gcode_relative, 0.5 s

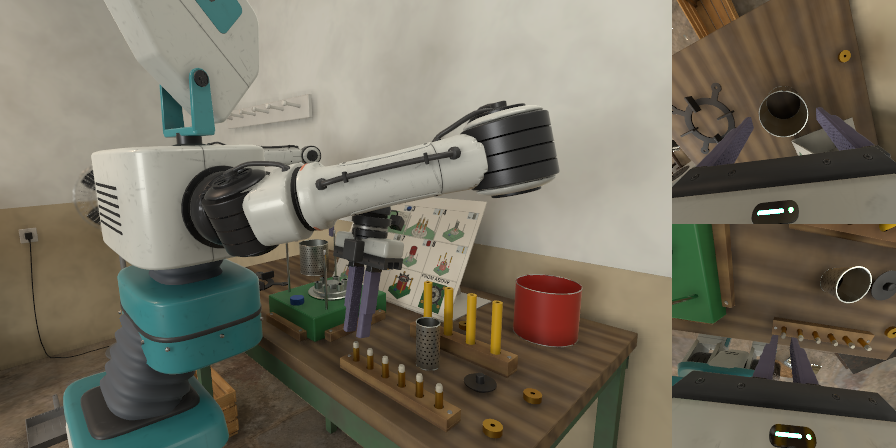R 266 -203 84, -21 0 -98, 1 -100 0, 23. L 568 335 126, 0 0 -100, 97 -26 0, 118. Base. Camera -178 -694 398, 62 76 -18, 77 -64 -3

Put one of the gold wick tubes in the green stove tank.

T1 G91 G1 X0.1 Y2.5 Z-21.2 A0.0 B0.0 C0.0 S23.0
